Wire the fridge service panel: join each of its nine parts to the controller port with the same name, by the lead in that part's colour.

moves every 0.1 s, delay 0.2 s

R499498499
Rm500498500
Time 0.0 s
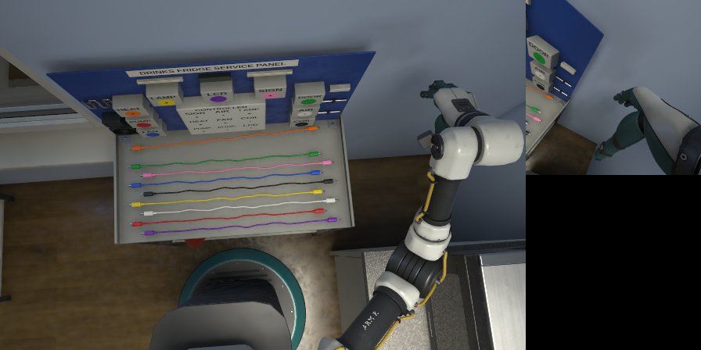C580 R596721321500600500494500600096t515488623i521606624m504606625r487607622l472604602e583727242

Ri498500500m500481499r500489501l500498501
Ri496500500m500456485r500458494l502476507
Ri495500500m502444462r502436467l506446496
Rm502458456r503448447l507438468
Ri498500500m502481468r502475456l504461454
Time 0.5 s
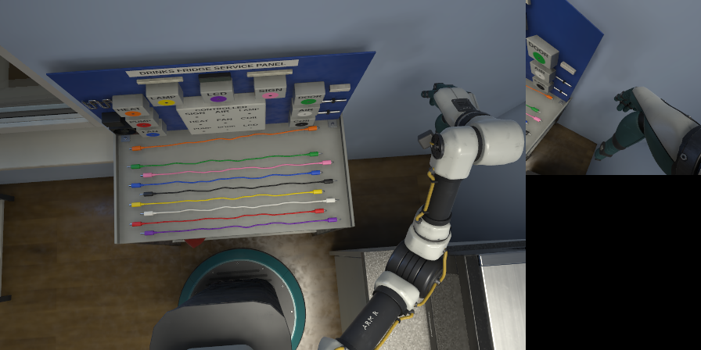C580 R596721321500600500494500600087t515488623i518605624m504574618r487579621l473590608e583727242

Rl502488462
Rm500499493
Rt500501500i499499500m500500495r500501495l501501494
R494502498500500498500t500511501i499489501l500500498
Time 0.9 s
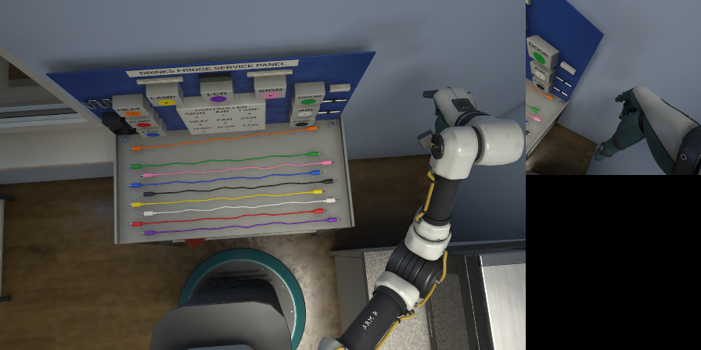C580 R596721321500600500493500600072t515488623i516605624m506544579r490539571l478539563e583727242

R488507497501500496500t500514501
R479516495501500493500t500515501i500485501
R472524493501501491500t500513500i500487500
R466531490501501490500t500513500i500487500
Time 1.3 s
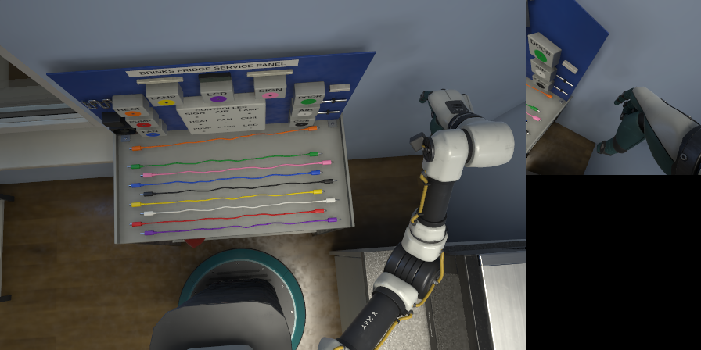C580 R594723321503600501493500600055t515499624i515595625m506544574r490540567l478539560e583729241

R463533487501500489500t500513500i500488500
R462535484502500488500t500512500i500488500
R463536481502500489500t500510500i500488500
R465536478502500489500t500509500i500488500
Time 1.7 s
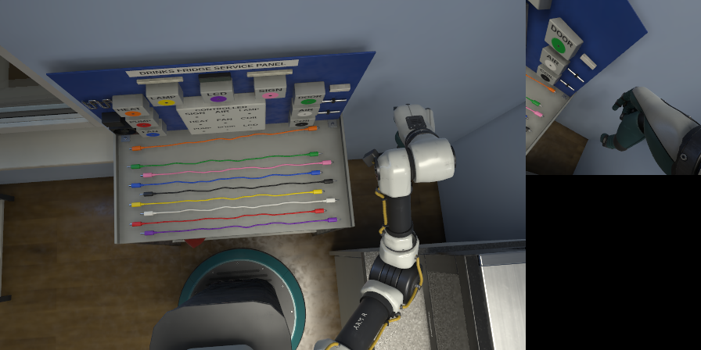C580 R581736317518598502494499600032t515515624i515579625m506544574r490540567l478539560e577742236

R465534474502500490500t500509500i500495500
R466531470502500490500t500504500i500495500
R466527467501500491500t500503500i500497500
R468521465499500492500t500505499i501493499r500500499
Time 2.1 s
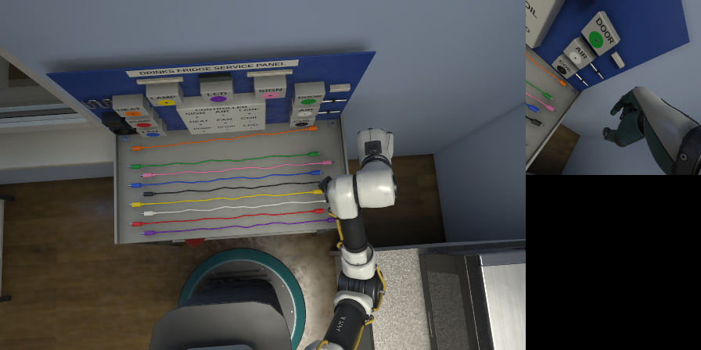C580 R569749309530595505494496600016t515524624i515567625m506543574r490540567l478539560e562760229

R471514466498500493500t502522493i504478492m500500498r500500497l501500498
R477508471497500495500t500509498i501491498m500500499r500500499l501500499
R483504477497500497500t499496501i498506501m500500501r500500501l501500500
R490501486498500498500i497513504l500500501
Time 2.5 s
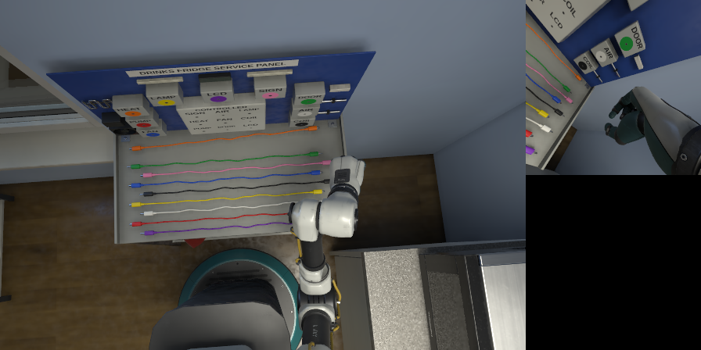C580 R556758295542591506493497600000t516538622i518553622m506544573r490540565l479539559e538773220

R495500493m500500501r500500501
Rt500497501
hold
R498498500
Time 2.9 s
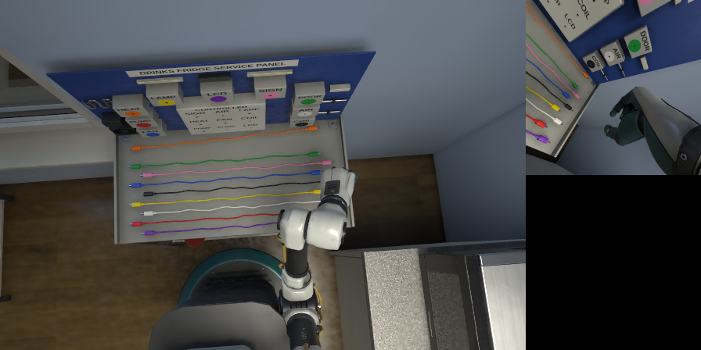C580 R553759289544590504493499600009t515529624i515564625m506544575r490540566l479539559e526776216

hold
hold
hold
hold
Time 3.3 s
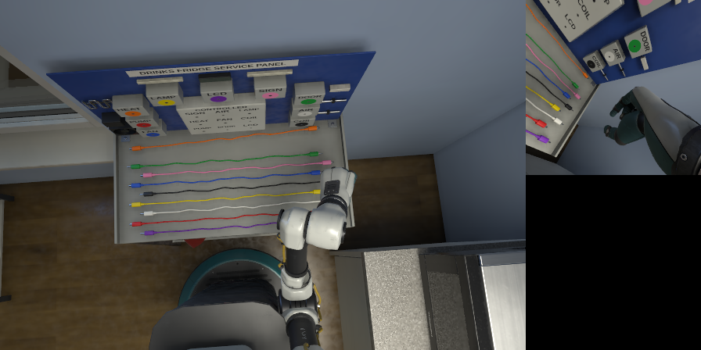C580 R553759289544590504493499600010t515529625i515564625m506544575r490540566l479539559e525776217

hold
R498498499
R498497499
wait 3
B500501502
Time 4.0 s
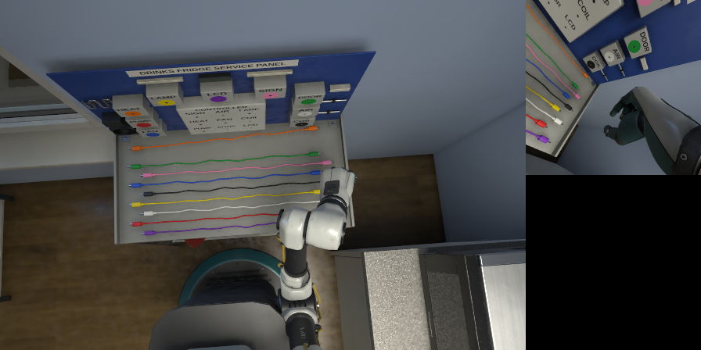C580 R553759289544590504493499600010t515529625i515564625m506544575r490540566l479539559e525775217

B498508511
B495521527
B491533543
R491496498500500499500 B488542555
B487545558
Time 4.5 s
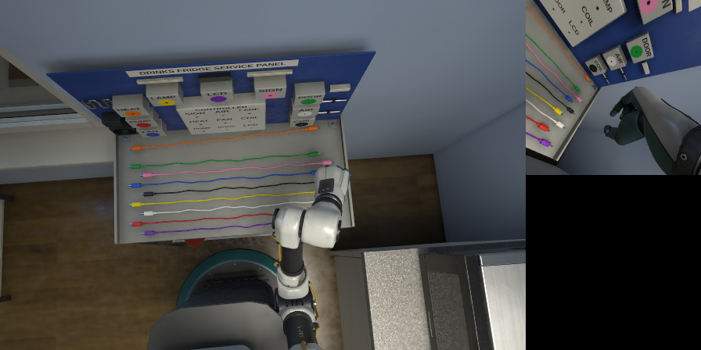C580 R547760291543590505490499599010t515529625i515564625m506544575r490540566l479539559e520775217

B488542555
B490534546
B494522530
hold
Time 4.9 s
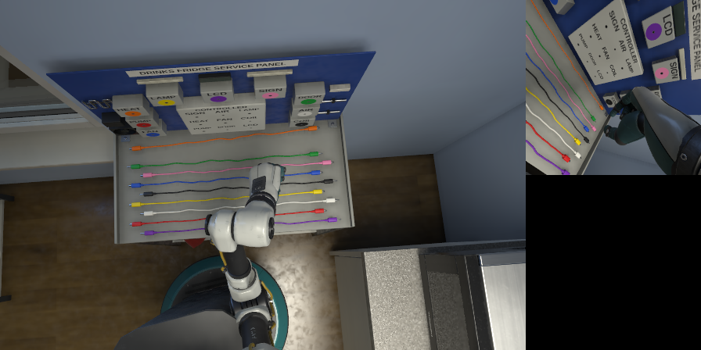C580 R507759293543590512473500596010t515529625i515564625m506544575r490540566l479539559e495775217

hold
hold
hold
hold
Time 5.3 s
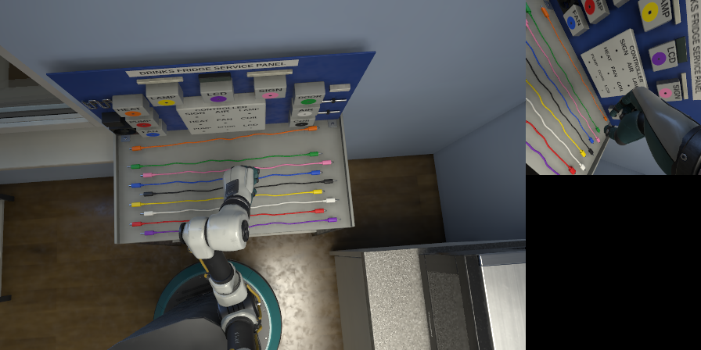C580 R498759292542590514468500595010t515529625i515564625m506544575r490540566l479539559e491775216

hold
hold
hold
hold
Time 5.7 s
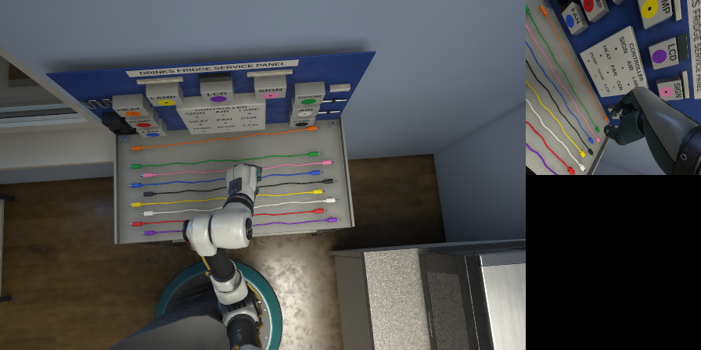C580 R498759293542590514468500595010t515529625i515564625m506544575r490540566l479539559e489775216

R505505499500501499500
R511511497501502497500
R519520495501503495500
R525526493501504493500
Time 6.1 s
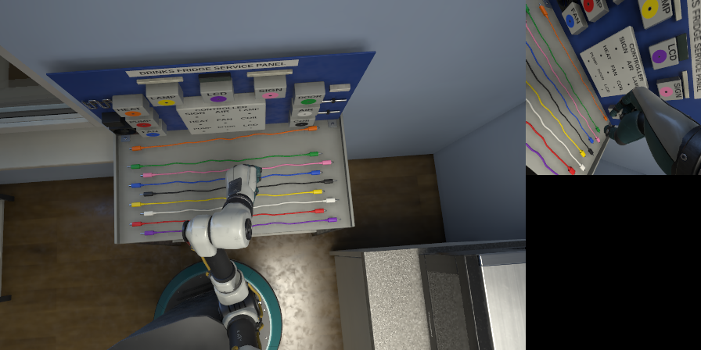C580 R499760293542590514469500595010t515529625i515564625m506544575r490540566l479539559e490776215

R530532492501505492500
R532536490501505491500
R533538489501506491500
R533538488502506490500
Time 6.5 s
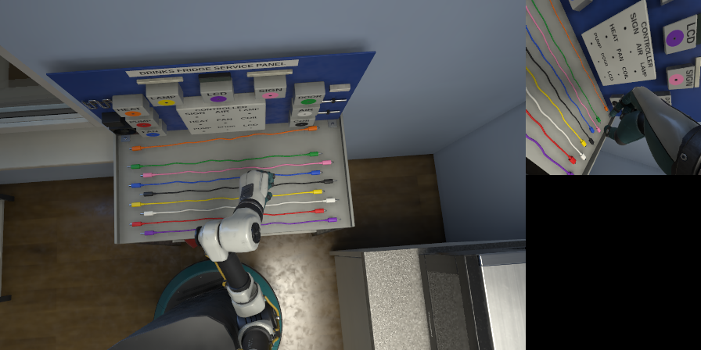C580 R509770290550586513474501597010t515529625i515564625m506544575r490540566l479539559e503778204

R533537488502506490500
R533536488502505489500
R534536489502505489500
R534536490502506489500
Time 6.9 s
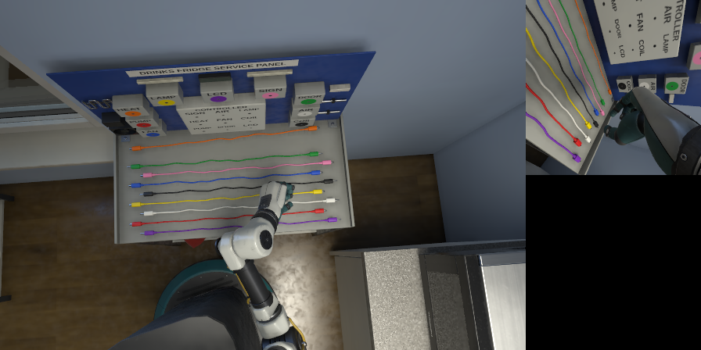C580 R523785286562578509482502598010t515529625i515564625m506544575r490540566l479539559e519777189

R531535492502506490500
R526532493502505491500
R518525495502503492500
R510518497502502494500
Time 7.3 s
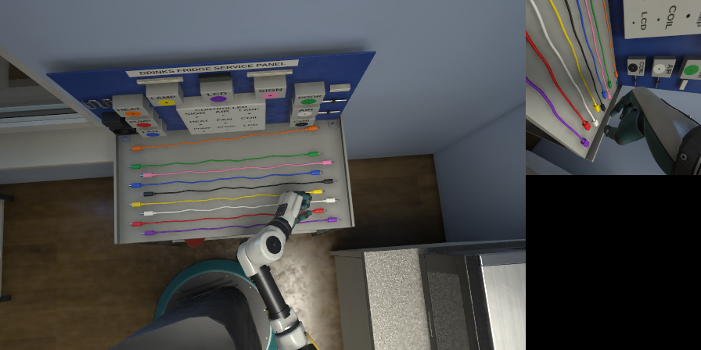C580 R537799282573568506490502600010t515529625i515564625m506544575r490540566l479539559e528773180

R504510499
R501504500500501499500
R500500500
hold
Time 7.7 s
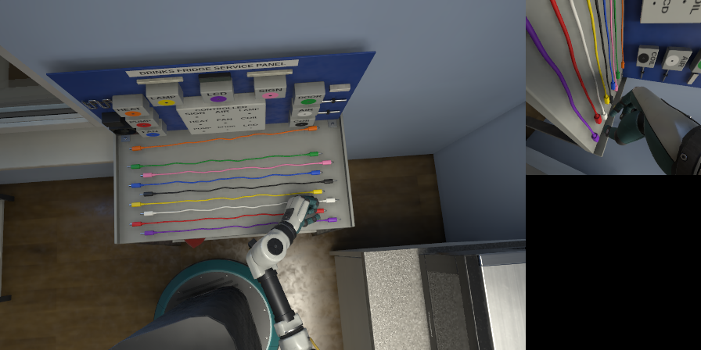C580 R543808280578562505494500600010t515529625i515564625m506544575r490540566l479539559e529773178

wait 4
R499499501
hold
hold
hold
R500504501501499499500
R500510502501498499500
R500515502
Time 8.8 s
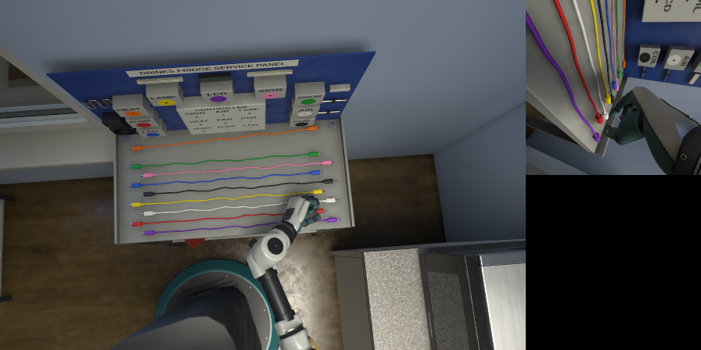C580 R543808280578562504494500600010t515529625i515564625m506544575r490540566l479539559e529773178

R500515501
R499512501
R499507500
hold
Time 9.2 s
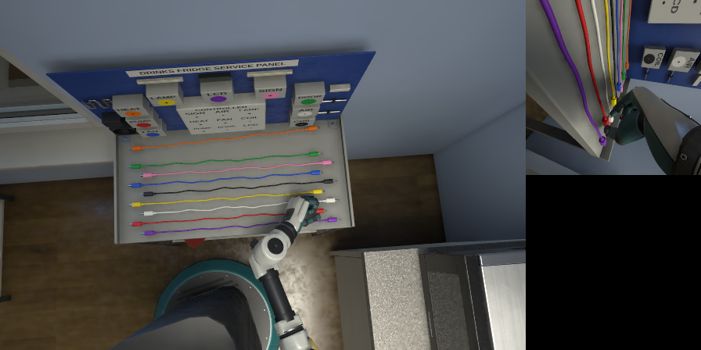C580 R544812281579561506493499600010t515529625i515564625m506544575r490540566l479539559e528773178

R499501500
hold
Rt502500500
Rt502501500
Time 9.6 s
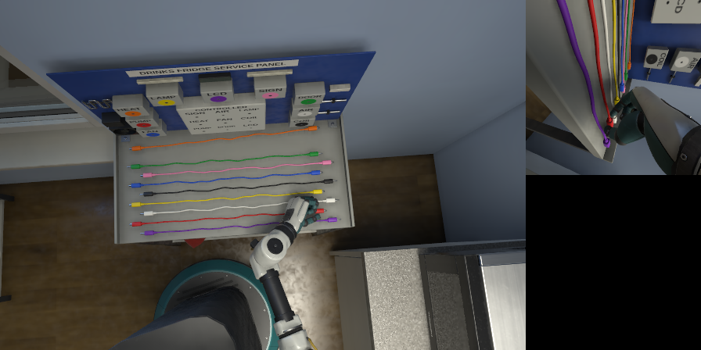C580 R544815281579561507493499600010t514529624i515564625m506544575r490540566l479539559e528773178

Rt501506500i500496500
R499502500
Rt501506500i501495500
Rt501506500i501494500
Rt501505500i501493500
Rt501506500i501492500
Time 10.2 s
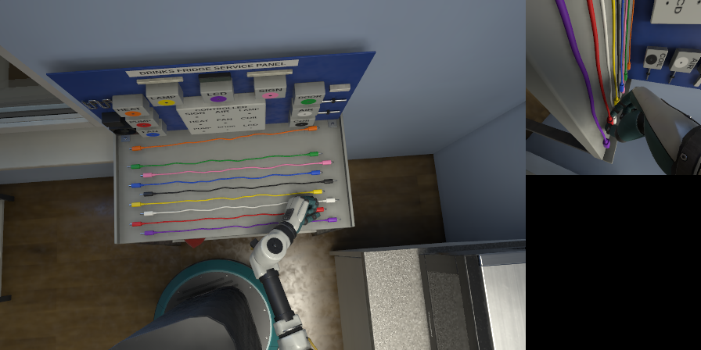C580 R544815281579561507492499600004t514534625i515562626m506543574r490540566l479539559e528773178

Rt501506498i501492497
Rt502515494i503483493m500500497r500500497l500500498
Rt503524489i505474488l501500497
Rt503525489i505472487m500500497r500500497
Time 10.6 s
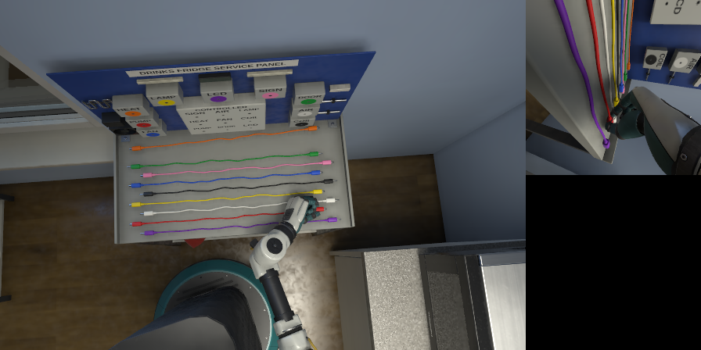C580 R544815281579561507492498600001t514536625i515560627m506543574r490540566l479539559e527773178

Rm500500497r500500497l501501497
Rm500500497r500500497
R499500498i505472487m500500497r500500497l500500498
R499495498498499501500m500500497r500500497l500500498
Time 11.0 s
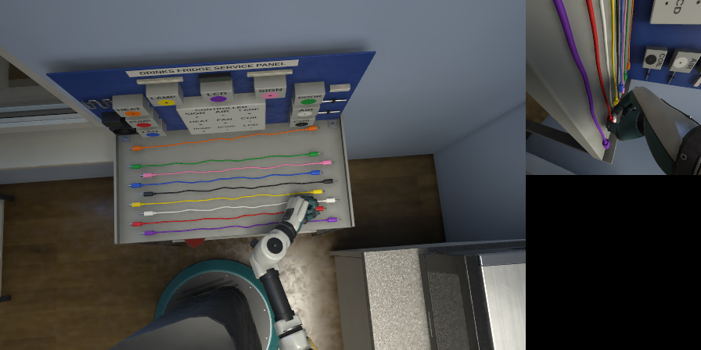C580 R544815281579561507492498600000t515539624i516560626m506544570r490540562l479540556e528773178

R497487501498495500500
R494479506499490499500t503521492i504476490m500500497r500501497l500501498
R489473511498485499500t502513495i503483494m500500497l500501498
R484468516498481500500t502510497i502485495m500500497
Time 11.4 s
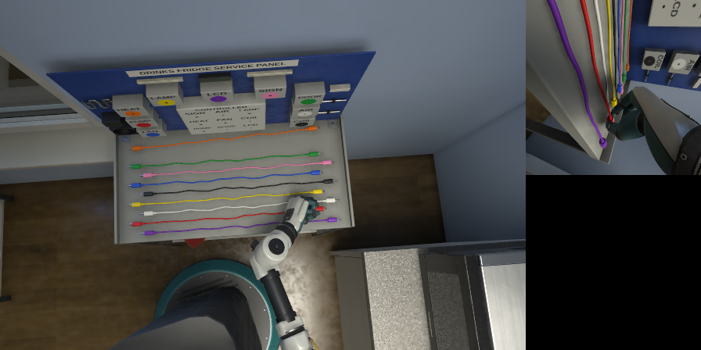C580 R543812282578561510488500599000t514538624i516559626m506544567r490540559l479540553e529773177

R477464522498477500500m500501497r500501499
R471463527498475500500t502512496i501486495l500501499
R465464531498474500500t503516494i502484494r500501499
R460467532499473500500t503519493i503482493r499501499
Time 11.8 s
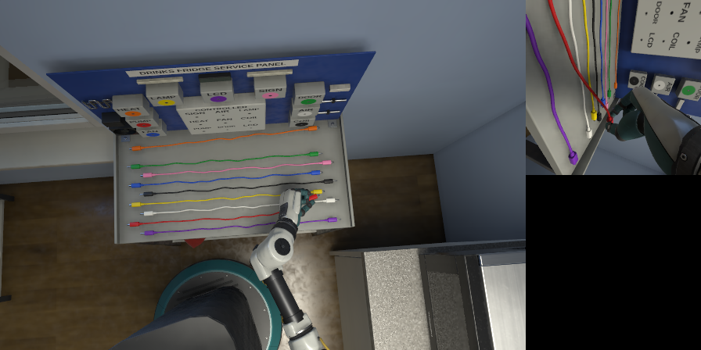C580 R538801288575561526466502594000t514536625i516559626m506544564r490541557l478541552e536770178

R455474530499473500500t503521492i504480492r499501499
R451481528499473501500t503523491i504477490r500502499
R446489526499473502500t503525490i503475489
R442497523500473502500t504526489i502474488r500501500
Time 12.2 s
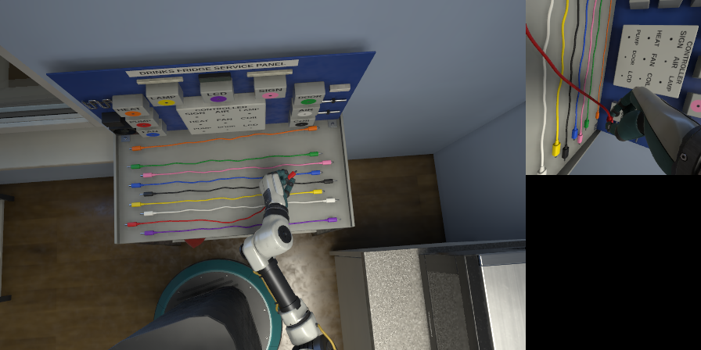C580 R520788302559562552431504573000t515537624i518559626m506545563r490542556l478542551e536770187

R439504521500473502500t506525489
R438508519500474503500
R437511519500474503500
R438513519500473503500
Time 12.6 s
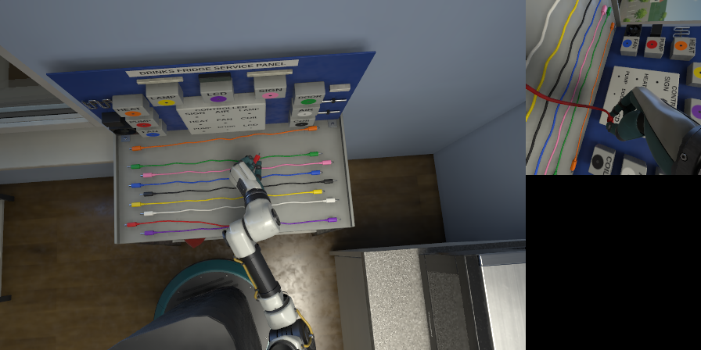C580 R496787312535563569410502543000t514537624i516558626m506545563r490543556l478542551e522776196

R444513518500474502500
R454512516500477502500
R466510513500481501500
R477507511500484501500
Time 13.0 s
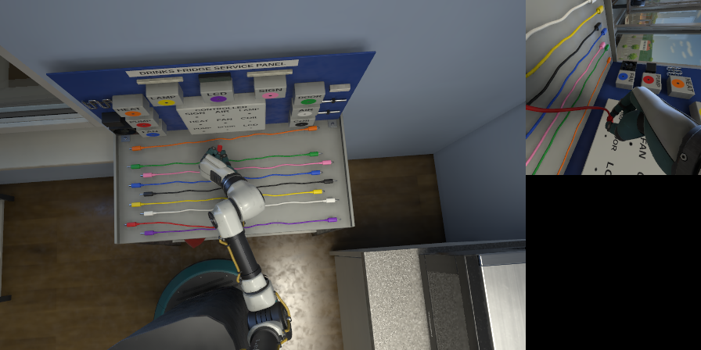C580 R472792320507563577400499510000t515537624i516559626m506545563r490543556l478542551e508778206

R487503509500489501500
R494501508
R498500507499498500500t503522491i504477490
R499499504t502515495i502484494
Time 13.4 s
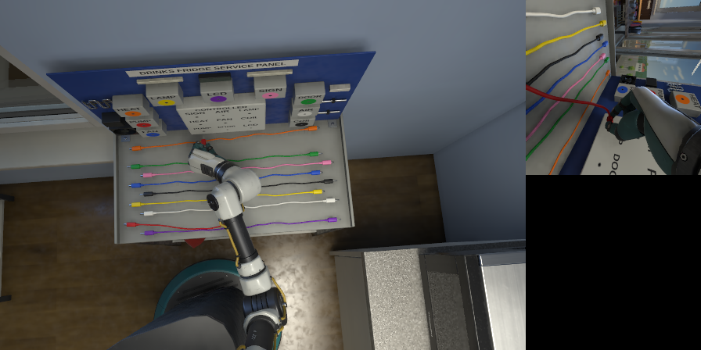C580 R463794325491563577400498491000t515537624i516559626m506545563r490543556l478542551e505776215

Rt502512496i501487495
R499499500
Ri502487496
hold
